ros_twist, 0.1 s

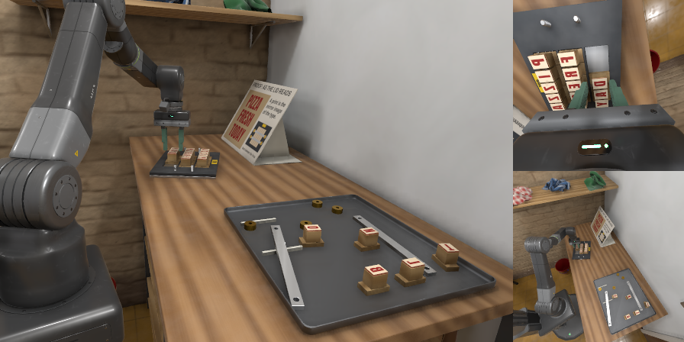R 461 446 65, 0 0 -100, -87 49 0, 40. Base. Camera 78 -677 365, 51 80 -31, 85 -52 5

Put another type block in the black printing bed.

twist: {linear: {x: 0.027, y: -0.221, z: 0.050}, angular: {x: 0.00, y: 0.00, z: 0.04}}
gripper: {position: 0.043}
cmd_vel: {linear: {x: 0.000, y: 0.000}, angular: {z: 0.00}}
